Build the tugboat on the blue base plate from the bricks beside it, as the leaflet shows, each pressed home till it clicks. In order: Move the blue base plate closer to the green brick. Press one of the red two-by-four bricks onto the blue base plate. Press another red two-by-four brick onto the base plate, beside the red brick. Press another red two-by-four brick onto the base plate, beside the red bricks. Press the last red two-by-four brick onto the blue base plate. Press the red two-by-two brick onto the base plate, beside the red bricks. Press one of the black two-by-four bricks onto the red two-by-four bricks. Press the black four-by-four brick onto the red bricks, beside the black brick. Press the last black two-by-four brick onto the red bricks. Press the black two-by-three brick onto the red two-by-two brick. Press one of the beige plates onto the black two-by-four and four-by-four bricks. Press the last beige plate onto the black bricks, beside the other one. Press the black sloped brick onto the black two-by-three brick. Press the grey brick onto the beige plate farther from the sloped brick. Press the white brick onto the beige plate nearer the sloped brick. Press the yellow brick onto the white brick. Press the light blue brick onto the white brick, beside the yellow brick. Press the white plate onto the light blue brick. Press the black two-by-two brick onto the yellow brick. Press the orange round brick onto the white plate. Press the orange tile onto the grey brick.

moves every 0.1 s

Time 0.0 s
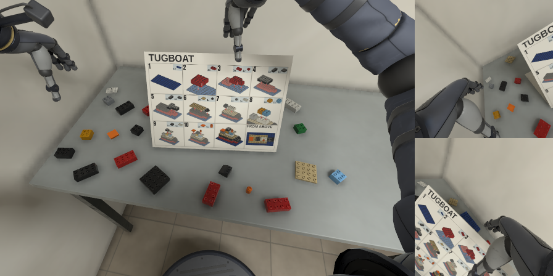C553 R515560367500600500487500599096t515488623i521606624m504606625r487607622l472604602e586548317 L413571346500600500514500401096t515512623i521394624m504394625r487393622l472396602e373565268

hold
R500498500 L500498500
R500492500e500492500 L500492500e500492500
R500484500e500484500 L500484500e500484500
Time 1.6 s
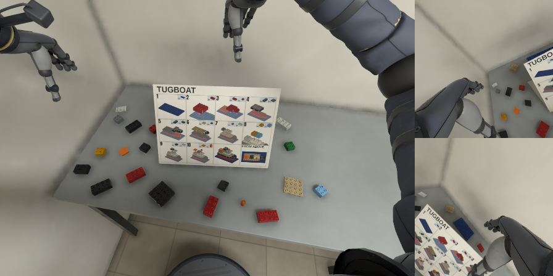C553 R515560367500600500486500599096t515488623i521606624m504606625r487607622l472604602e586548318 L413571346500600500514500401096t515512623i521394624m504394625r487393622l472396602e373565269

hold
hold
hold
hold
hold
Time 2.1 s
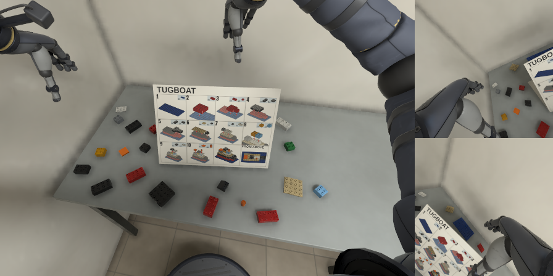C553 R515560367500600500487500599096t515488623i521606624m504606625r487607622l472604602e586548317 L413571346500600500514500401096t515512623i521394624m504394625r487393622l472396602e373565268

R499501499499500501500
R496504498497500504500
R493507495495501508500
R490510493493501511500
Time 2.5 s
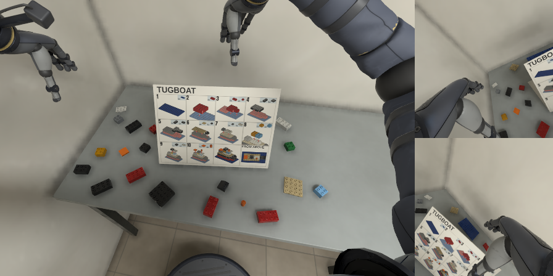C553 R512562365492599494487505599096t515488623i521606624m504606625r487607622l472604602e586550317 L413571346500600500514500401096t515512623i521394624m504394625r487393622l472396602e373565268

R487513490491502514500
R484514487488503517500e505516497
R481514485484504520500e506518496
R480513482481505523500e507520495
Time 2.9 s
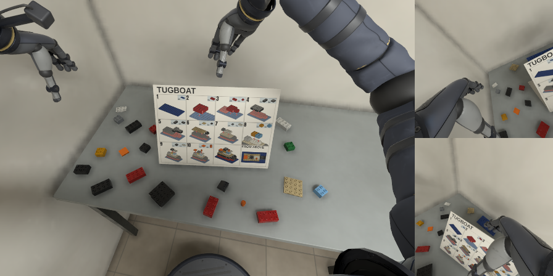C553 R503568358464590475489522597096t515488623i521606624m504606625r487607622l472604602e588557316 L413571346500600500514500401096t515512623i521394624m504394625r487393622l472396602e373565268

R479511480478507526500e508525493 L500500500
R480506479474509528500e509527491
R482501479470510529500e509529489
R485495480466512530500e509531487
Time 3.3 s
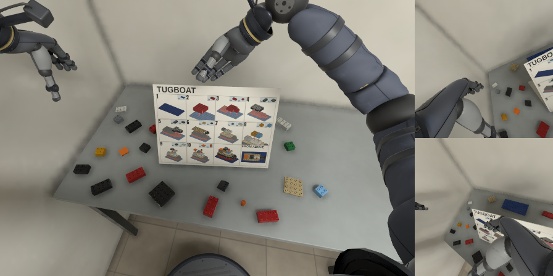C553 R493568348427550453485555582096t515488623i521606624m504606625r487607622l472604602e591569313 L413571346500600500514500401096t515512623i521394624m504394625r487393622l472396602e373565268

R490490483461514531500e510532484
R496485488457514531500e511532481
R503482494453515531500e512531478
R512480501449515531500e513531475
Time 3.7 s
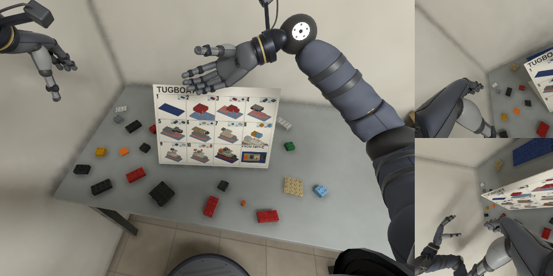C553 R492559344409479463465586537096t515488623i521606624m504606625r487607622l472604602e596583304 L413571346500600500514500401096t515512623i521394624m504394625r487393622l472396602e373565268

R521481509445514531500e513530473
R530484517442512531500
R538490524440511531500
R546499529438510532500
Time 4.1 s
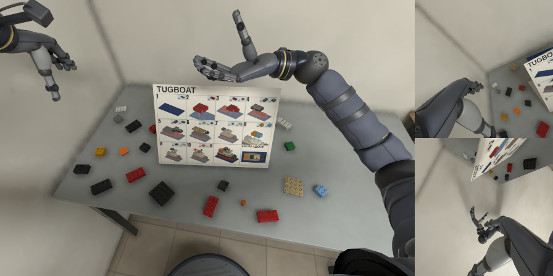C553 R507551355431432525428564474096t515488623i521606624m504606625r487607622l472604602e602594291 L413571346500600500514500401096t515512623i521394624m504394625r487393622l472396602e373565268

R553508531437508534500
R558519531437506535500
R561529529438504536500
R562538525439504538500
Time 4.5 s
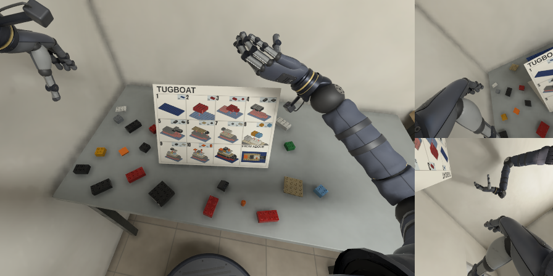C553 R534562371467463587412479458096t515488623i521606624m504606625r487607622l472604602e609601275 L413571346500600500514500401096t515512623i521394624m504394625r487393622l472396602e373565268

R561546519440504540500
R558552511443504542500
R554555503446505543500
R550556495448506543500
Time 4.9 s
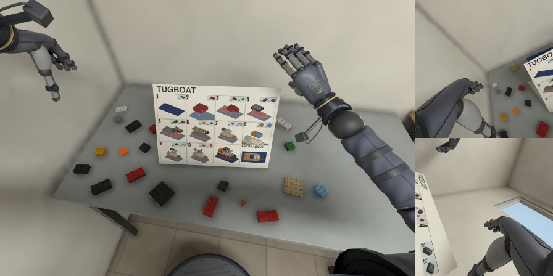C553 R560587375475529592450415513096t515488623i521606624m504606625r487607622l472604602e616602258 L413571346500600500514500401096t515512623i521394624m504394625r487393622l472396602e373565268

R545556488451508542500
R540554483454510538500
R535549481459512525500
R529541482467511507500
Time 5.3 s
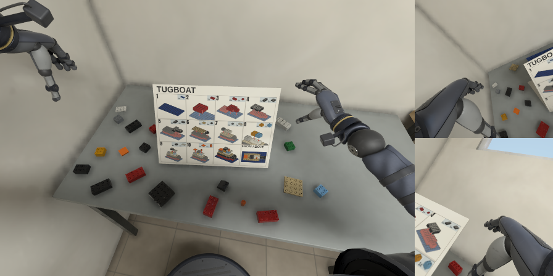C553 R576612366465568564496431572096t515488623i521606624m504606625r487607622l472604602e621598244 L413571346500600500514500401096t515512623i521394624m504394625r487393622l472396602e373565268

R524534483474508494500e510484491
R521529482477506490500e509485494
R519525479479504489500e509485496
R517521478480503490500e508486497
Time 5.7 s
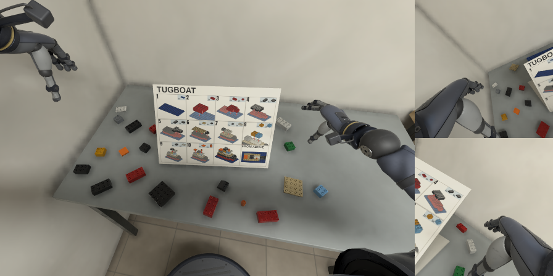C553 R586625356480590539495460591096t515488623i521606624m504606625r487607622l472604602e626591241 L413571346500600500514500401096t515512623i521394624m504394625r487393622l472396602e373565268

R515518477481503491500e508486499
R513515478483503492500e507487499
R512512479485502492500e506488500
R510509480487501493500e505488500
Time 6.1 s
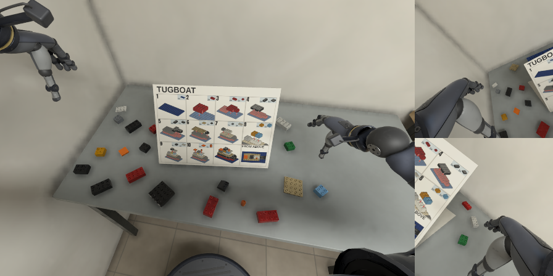C553 R592632346492598516496484599096t515488623i521606624m504606625r487607622l472604602e629585240 L413571346500600500514500401096t515512623i521394624m504394625r487393622l472396602e373565268

R508507483489501494500e504490501
R507506485490501495500e503493502
R505504488492500497500
R504502491494500498500
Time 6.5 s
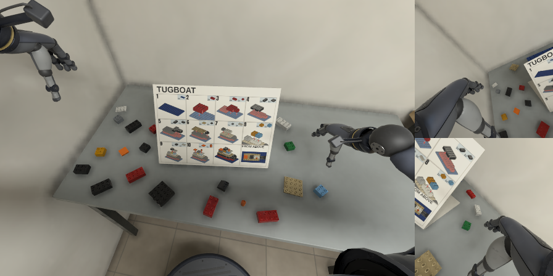C553 R595634339499600502496498600096t515488623i521606624m504606625r487607622l472604602e630582240 L413571346500600500514500401096t515512623i521394624m504394625r487393622l472396602e373565268

R502501494496500498500
R501501497
hold
hold
hold
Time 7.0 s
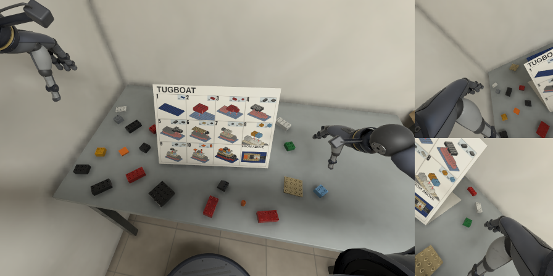C553 R596635338500600500496500600096t515488623i521606624m504606625r487607622l472604602e631581241 L413571346500600500514500401096t515512623i521394624m504394625r487393622l472396602e373565268

R495493492 L509498496500501500500
R489487483500501500500 L519496492
R485484477500502500500 L526494488500502500500
R484482475 L531493485500503500500
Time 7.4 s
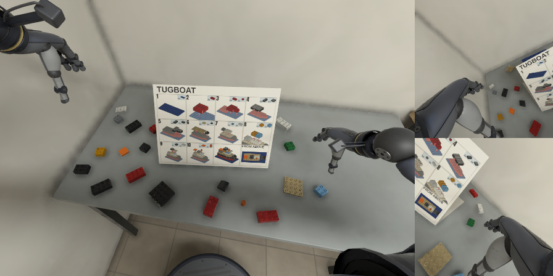C553 R591629330500600500498500600096t515488623i521606624m504606625r487607622l472604602e630582236 L422569342500600500511500401096t515512623i521394624m504394625r487393622l472396602e374565271

R486484478500501500500 L537492484500504500500
R489488484 L539492484500504500500e508485514
R494493491 L537493485500504500500e504475510
R498498497 L531493487500503500500e503474508
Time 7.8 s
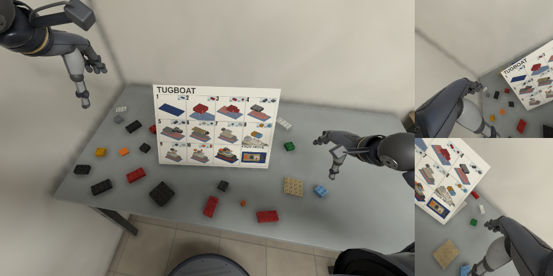C553 R587625324500600500499500600096t515488623i521606624m504606625r487607622l472604602e629584230 L438566335499600500505501400096t515512623i521394624m504394625r487393622l472396602e377559276

L525495489e503480507
L518496492499502499500
L509498496
L503499499
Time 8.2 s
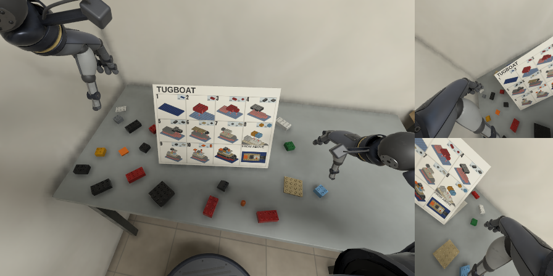C553 R587624324500600500498500600096t515488623i521606624m504606625r487607622l472604602e629584231 L445564332500600500503500400096t515512623i521394624m504394625r487393622l472396602e379553279

hold
hold
B501500499
B505500493
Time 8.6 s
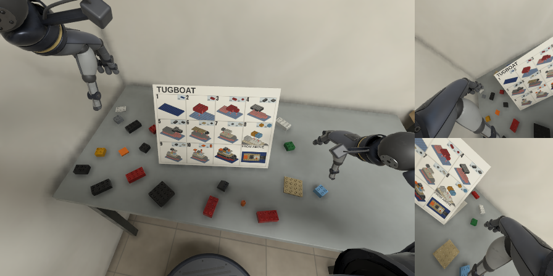C553 R587624324500600500498500600096t515488623i521606624m504606625r487607622l472604602e629584231 L445564332500600500503500400096t515512623i521394624m504394625r487393622l472396602e379553279

B513500481
B522499467
R501502502 B531499455
L502501504 B539498446
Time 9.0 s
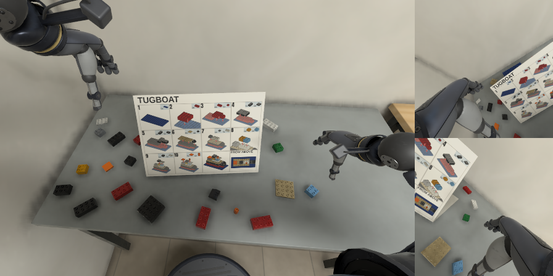C553 R587624324500600500498500600096t515488623i521606624m504606625r487607622l472604602e629584231 L445564332500600500503500400096t515512623i521394624m504394625r487393622l472396602e379553275

B544498438
R501500501500501500500 B548497431
L501500500 B550497428
R501501500 B551496427
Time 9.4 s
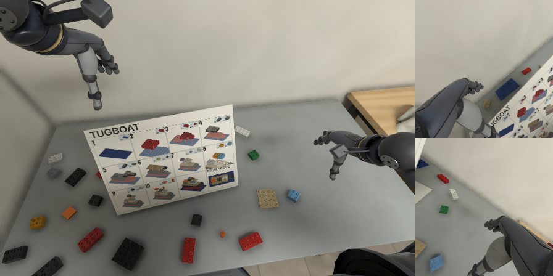C553 R587624324500600500499500600096t515488623i521606624m504606625r487607622l472604602e629584231 L445564332500600500503500400096t515512623i521394624m504394625r487393622l472396602e379553274

R501501500 B550497430
B547497435
B542497441
B535498450
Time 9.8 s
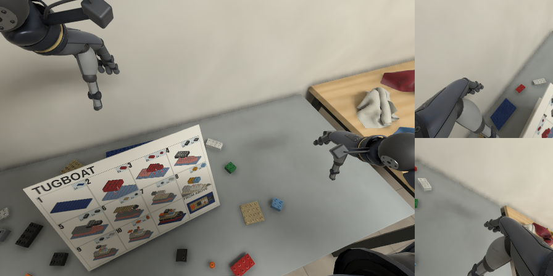C553 R587625324500600500499500600096t515488623i521606624m504606625r487607622l472604602e629584230 L445565332500600499503499400096t515512623i521394624m504394625r487393622l472396602e379553275

B527499463
L499499497501500500500 B519499474
R499498498 B510499486
R498499499500499500500 L498499497 B502499499
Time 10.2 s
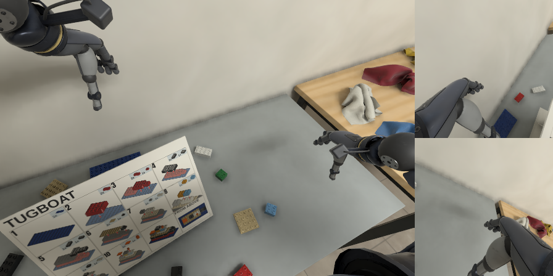C553 R587625324500600500499500600096t515488623i521606624m504606625r487607622l472604602e628584229 L445565332500600500503500400096t515512623i521394624m504394625r487393622l472396602e379553279

B499499509
B499499516
B500499524
R499500502 B500499533
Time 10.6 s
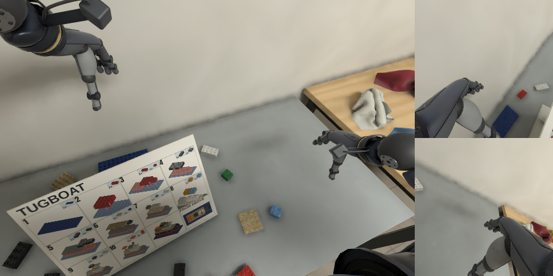C553 R587625324500600500498500600096t515488623i521606624m504606625r487607622l472604602e629584229 L444564332500600500503500400096t515512623i521394624m504394625r487393622l472396602e380553281

B500499541
B500499548
L499499498 B500499554
L499500499 B500499560
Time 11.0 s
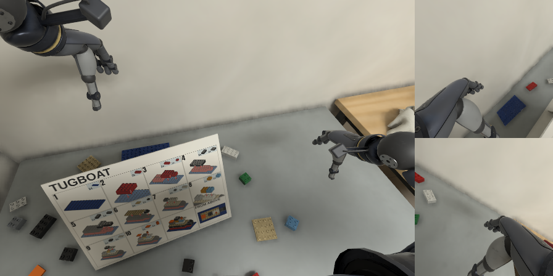C553 R587624324500600500498500600096t515488623i521606624m504606625r487607622l472604602e629584228 L444564332500600500503500400096t515512623i521394624m504394625r487393622l472396602e381553282

L499500500500499500500 B500499566
R499500501 B500499571
B501499574
B501499576
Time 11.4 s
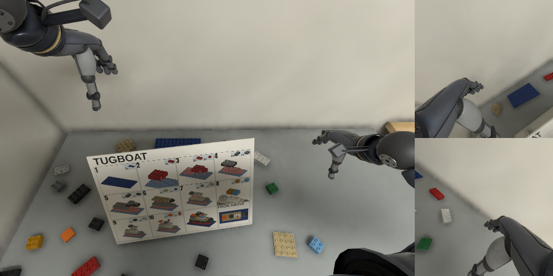C553 R586624325500600500498500600096t515488623i521606624m504606625r487607622l472604602e629583228 L444564332500600500504500400096t515512623i521394624m504394625r487393622l472396602e381553283

B500499579
B500499581
B501499581
B501499580
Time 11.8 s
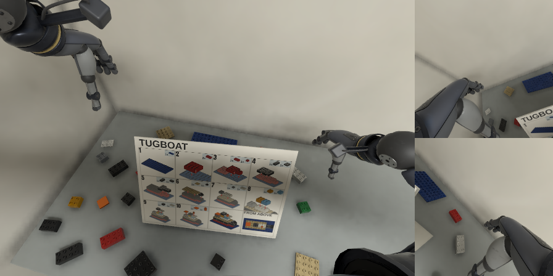C553 R586624325500600500498500600096t515488623i521606624m504606625r487607622l472604602e629583228 L444564332500600500504500400096t515512623i521394624m504394625r487393622l472396602e381553283

B501499579
B501499577
B501499574
B501499570
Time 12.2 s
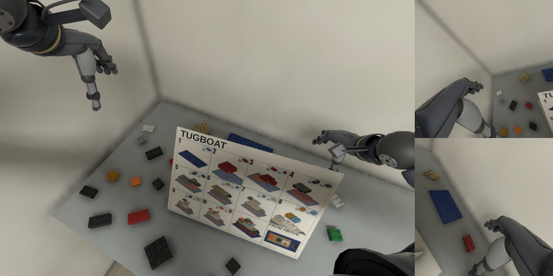C553 R586624325500600500498500600096t515488623i521606624m504606625r487607622l472604602e629583228 L444564332500600500504500400096t515512623i521394624m504394625r487393622l472396602e381553282

B501499566
B501499560
B501499554
R501500499 B501499547
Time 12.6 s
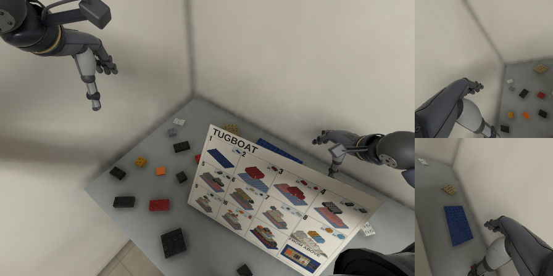C553 R586624325500600500498500600096t515488623i521606624m504606625r487607622l472604602e629583229 L444564332500600500504500400096t515512623i521394624m504394625r487393622l472396602e380553281

B500499540
B500499533
B501499524
L501500500 B501499516
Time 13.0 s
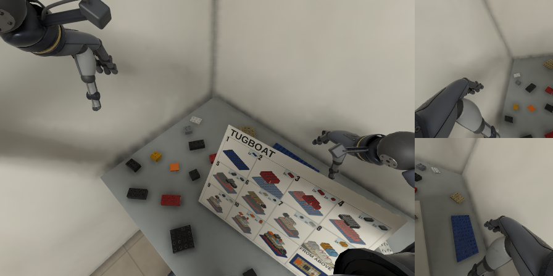C553 R587624325500600500498500600096t515488623i521606624m504606625r487607622l472604602e629584231 L444564332500600500504500400096t515512623i521394624m504394625r487393622l472396602e380553280

R501500500 L502500501 B501499509
R501500499
L501500500500501500500
L500500500
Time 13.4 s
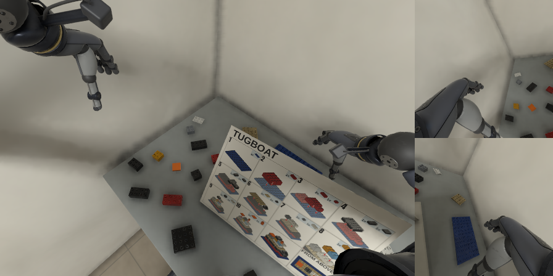C553 R587625324500600500498500600096t515488623i521606624m504606625r487607622l472604602e629584231 L445565332500600500503500400096t515512623i521394624m504394625r487393622l472396602e379553279

hold
hold
hold
hold
R495491505500499500500 B500500500
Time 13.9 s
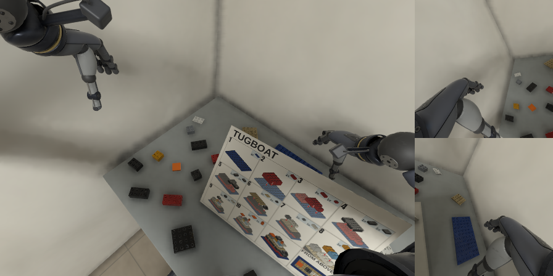C553 R587624324500600500498500600096t515488623i521606624m504606625r487607622l472604602e629584231 L445564332500600500503500400096t515512623i521394624m504394625r487393622l472396602e379553279

R489480511500498500500
R484471516500496500500
R481466519500495500500
R479461522500494500500
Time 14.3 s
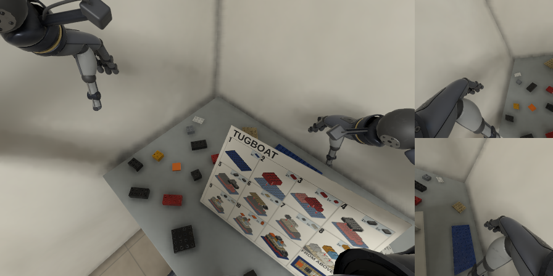C553 R580613331500600500493500600096t515488623i521606624m504606625r487607622l472604602e633575244 L445564332500600500503500400096t515512623i521394624m504394625r487393622l472396602e379553279

R478459524500493500500
R478458524500493500500e502409540
R478458523500494500500e491408532
R477461521500494501500
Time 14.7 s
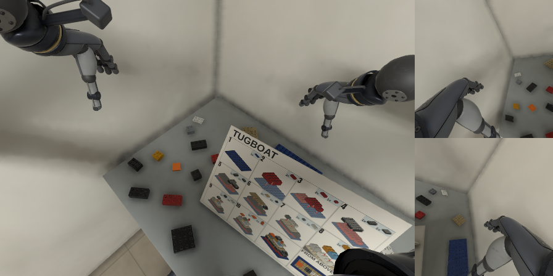C553 R571595341501600500483501599096t515488623i521606624m504606625r487607622l472604602e633538262 L445564332500600500503500400096t515512623i521394624m504394625r487393622l472396602e379553279

R480465519500495501500
R485473515500496501500
R490480511
R495489506501499501500
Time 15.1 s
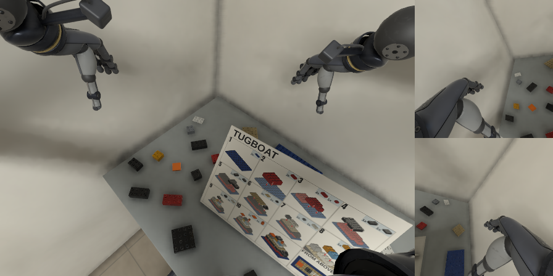C553 R564582348500600499477501597096t515488623i521606624m504606625r487607622l472604602e626521268 L445564332500600500503500400096t515512623i521394624m504394625r487393622l472396602e379553279

hold
hold
hold
hold
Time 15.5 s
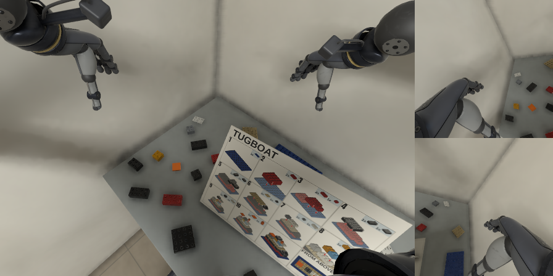C553 R563581348500600500477500597096t515488623i521606624m504606625r487607622l472604602e626521269 L445564332500600500503500400096t515512623i521394624m504394625r487393622l472396602e379553279

hold
B494500502
B485500507
B474500509
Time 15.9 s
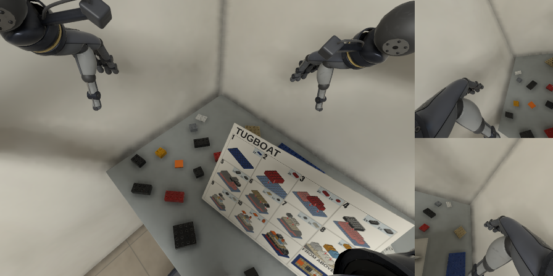C553 R563582348500600500477500597096t515488623i521606624m504606625r487607622l472604602e626521268 L445565332500600500503500400096t515512623i521394624m504394625r487393622l472396602e380553280

B464500509
B456500512
B449500516
B442500520
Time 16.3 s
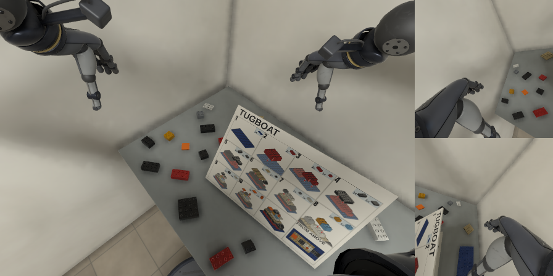C553 R563581348500600500477500597096t515488623i521606624m504606625r487607622l472604602e626521270 L445564332500600500503500400096t515512623i521394624m504394625r487393622l472396602e379553283

B438500524
R499499498 B435500527
L499499498 B435499528
B436499528
